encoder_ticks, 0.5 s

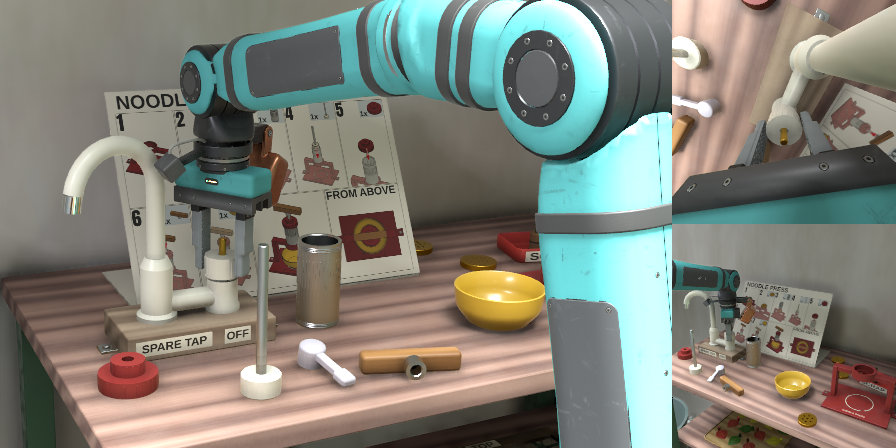R joints 8 8 95 0 76 63, 732 -96 93, 0 0 -100, 95 32 0, 46. Camera -227 665 515, 68 -68 -29, -70 -72 4
2142,2144,3132,2050,2917,2766,46

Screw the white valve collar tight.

2140,2143,3131,2046,2916,2153,53
